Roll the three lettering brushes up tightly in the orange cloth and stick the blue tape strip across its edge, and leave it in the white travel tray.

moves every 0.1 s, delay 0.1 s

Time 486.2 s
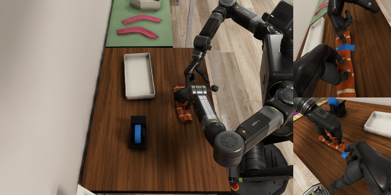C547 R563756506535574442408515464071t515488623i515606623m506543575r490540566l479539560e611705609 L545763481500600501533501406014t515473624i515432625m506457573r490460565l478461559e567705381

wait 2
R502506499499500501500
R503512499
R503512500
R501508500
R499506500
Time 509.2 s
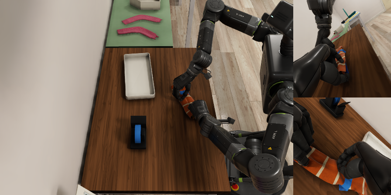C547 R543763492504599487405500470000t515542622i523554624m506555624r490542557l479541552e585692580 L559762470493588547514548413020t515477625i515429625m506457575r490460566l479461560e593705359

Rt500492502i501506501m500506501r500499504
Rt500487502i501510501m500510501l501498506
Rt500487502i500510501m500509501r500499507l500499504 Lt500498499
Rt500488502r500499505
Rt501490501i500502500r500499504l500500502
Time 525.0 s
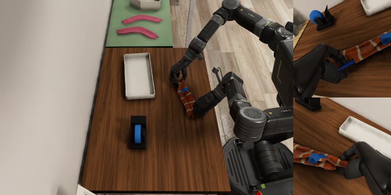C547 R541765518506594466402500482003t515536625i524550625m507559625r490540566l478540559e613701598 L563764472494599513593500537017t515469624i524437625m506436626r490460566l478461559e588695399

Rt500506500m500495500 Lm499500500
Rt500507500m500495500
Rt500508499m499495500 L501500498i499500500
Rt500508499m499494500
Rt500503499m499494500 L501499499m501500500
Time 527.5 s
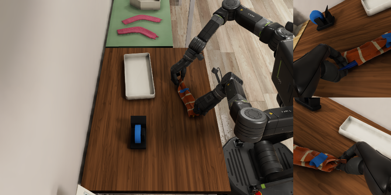C547 R541765519506594466402500482000t517541626i524552626m508550626r490542556l478542551e613701598 L563763472494599513593500537004t515465624i524446625m508446625r490460559l479461554e588695398

R498499505 L503498493
R498499505 L503498493t503473489r500499498l500499499
R498498505 L503499493
R498498505 L503499493
R498498505t501531487 L504499493i497512495r499499499l500499499
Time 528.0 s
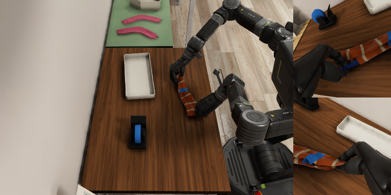C547 R540764521506594466402500482000t517541626i524552626m508550626r490543556l478542551e614701598 L564763468494599513593500537004t515465624i524446625m508447625r490459557l478460552e589695395

R499498503t501530488i495483493m497487493 L503499495
Rt501532486i495482492m497487492 L502499497
Rm497486492
Rt501527489i493487494m500489494
hold
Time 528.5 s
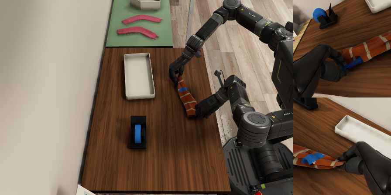C547 R539764523506594466402500482000t516542626i524552626m506549625r490543556l478542551e614701599 L565763467494599513593500537004t515465624i524446625m508447625r490458556l478459551e589695393

Rt500521492i496487495m499491495
R501498500t500517494i497489496m500493497
R500498502
R500499504 L501499499500500500500
R499499506i497489496
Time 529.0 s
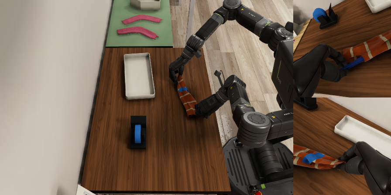C547 R539764524506594466402500482000t516542626i524552626m506549626r490543556l478542551e615702599 L565763467494599513593500537004t515465624i524446625m508447625r490458556l478459551e589695393

R499499506
R499499506t500521493i497488496m499492496
R499499506t500523491i496487495m499491495
R499498507t501526490i495486494m499490494e502497501
R499498507t501529488m500489493
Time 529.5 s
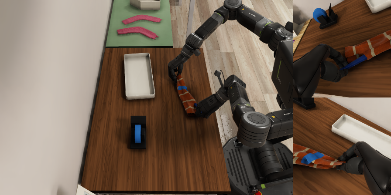C547 R538764527506594466402500482000t517541626i527550626m505549626r490543556l478542551e616701600 L565763467495599513593500537004t515465624i524445625m508447625r490458556l478459551e589695394

R499498507t501531487i492486494m500488493
R500499506t501531486
R499499507i493483493
R499499507i499478491
R499499507
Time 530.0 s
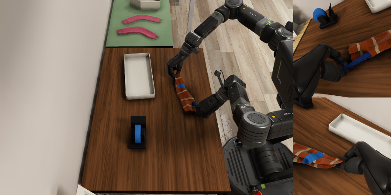C547 R537764531506594466402500482000t521543626i520556627m506543623r490543556l478542551e618701601 L565763467495599513593500537004t516465624i524445625m508447625r490458556l478459551e589695394

R500499506i496478491 L501499499
Rt498529487i491480492
Ri491481492
Rm500499500
hold
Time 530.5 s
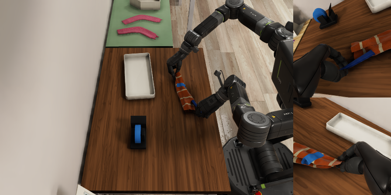C547 R537764533506594466402500482000t519544625i528553626m505537619r490543556l478542551e618702601 L565763467495599513593500537004t516465624i524445625m508447625r490458556l478459551e589695394

hold
hold
R501498504 L500499499500501500500
R501498508t499523491i494484494m500503502 L499499499500502500500
R501499510t498520493i494486495m501504503 L498499498500502500500
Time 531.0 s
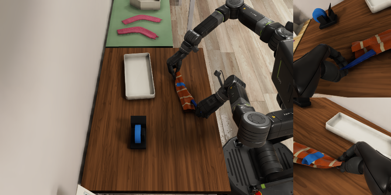C547 R537764534506594466402500482000t519544625i527553627m505537619r490543556l478542551e619702602 L564763467495599513593500536004t516465624i524445625m508447625r490458556l478459551e589695393

R501499510t499522491i493485494m500503501 L498499497500502500500
R501499511t499525490i492484494m500501500 L498499497
R501499511t500527488i493482493m500499499 L498499497500501500500
R501499512t501529487i494480492m500498499 L499499498500502500500
R501498511 L499499498500502500500
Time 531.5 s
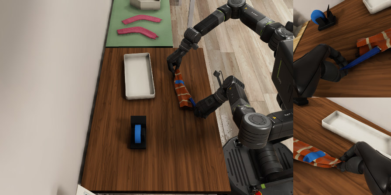C547 R537764540506594466402500482000t516544625i520557627m505537619r490543556l478542551e622703604 L563763467495599513594500533004t516465624i524445625m508447625r490458556l478459551e590695392

R501498511i499477491m500499500 L498499497500502500500
R501498510i491481492 L498498497
R501499510i490483493 L498498497500502500500
R501499511 L499499498500502500500
R501499511 L498499498500502500500
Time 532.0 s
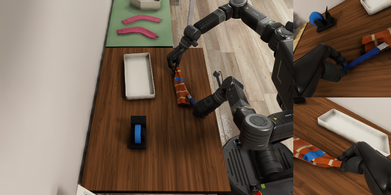C547 R538764545506594466402500482000t518545625i529552626m505538620r490543556l478542551e625703605 L561763466496599514596500530004t516465624i524445625m508447625r490458556l478459551e590695391

R501498511 L498499498
R501498510 L498499497500501500500
R502499510 L499499497500502500500
R502499510t500525489i491484494m500500499 L499499498500502500500
R501498510t499522491i491486495m500501501 L498498498500502501500
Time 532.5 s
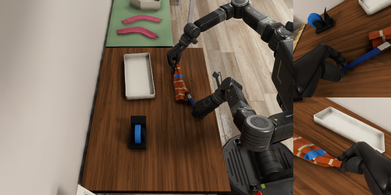C547 R538764551506594466402500482000t518545625i529552626m505538620r490543556l478542551e628704607 L560763466497599513596500527004t515465624i524446625m508447625r490458556l478459551e591695389

R501498510t500525489i491485494m500501500 L498498498500502501500
R502499510t500523490 L498499498500502500500
R502499510t501520492i495485494m500501501 L498499499
R501498509t500514495i496487495m501503502e502497501 L498498499501502500500
R501498510 L499498499
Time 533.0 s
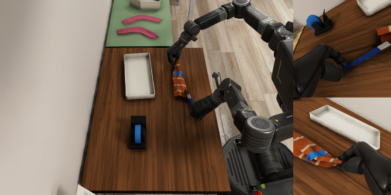C547 R538764557506594466402500482000t517546625i527554627m505539620r490543556l478542551e630704608 L559763465497599513597500523004t515465624i524446625m508447625r490458556l478459551e591695388

R501498509 L499499498500502500500e501497499
R502498509 L498499499500502500500
R502498509 L498498499
R501499505m500502502 L499499499500501500500
hold
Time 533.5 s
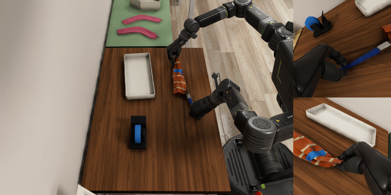C547 R538764562506594466402500482000t518546625i528554627m505540621r490543556l478542551e632704608 L558763465498599513598500521004t515465624i524446625m508447625r490458556l478459551e592694387

L501499499
hold
hold
hold
R501498500 L499498488500501501500
L498497476500503501500
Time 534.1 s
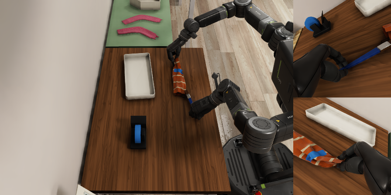C547 R538764562506594466402500482000t518546625i528554627m505540621r490543556l478542551e632704608 L557763464497599513598500520004t515465624i524446625m508447625r490458556l478459551e593694386

L497496470501504500500
L498496471501504500500e517496473
L497496471500503500500
L497496472500503500500
L497496472500503500500
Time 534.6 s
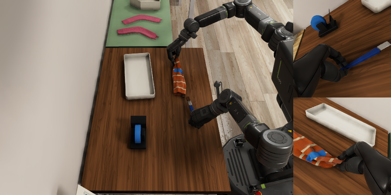C547 R538764562506594466402500482000t518546625i528554627m505540621r490543556l478542551e632704608 L555761449498599514599500513004t515465624i524446625m508447625r490458556l478459551e602693371

L498497473500503500500
L499498483500502500500
R501499499
L500499499
hold
